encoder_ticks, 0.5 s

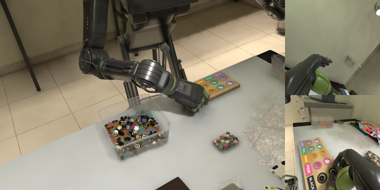R joints 30 17 -30 91 68 -82 -13, 426 -22 11, -40 26 -88, 55 84 0, 7, tips 18 31 106, 18 63 107, 7 43 72, -10 41 64, -21 40 58. L joints 38 39 -16 120 46 -44 89, 544 132 390, 38 -92 -11, -91 -35 -22, 96, tips 15 12 123, 21 -106 124, 4 -106 125, -13 -107 122, -28 -104 102. Torso joints 341. Camera 1066 -311 602, -77 15 -62, 26 96 -9
2387,2245,1705,3078,2820,1112,1901,7,18,31,106,18,63,107,7,43,72,-10,41,64,-21,40,58,2486,2487,1869,3411,2575,1545,3057,96,15,12,123,21,-106,124,4,-106,125,-13,-107,122,-28,-104,102,341

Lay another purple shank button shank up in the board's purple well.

2409,2269,1669,3166,2767,1103,1872,10,18,28,107,18,64,108,7,43,74,-10,40,66,-21,39,59,2486,2487,1869,3411,2575,1545,3058,96,15,12,123,21,-106,124,4,-106,125,-13,-107,122,-28,-104,102,341
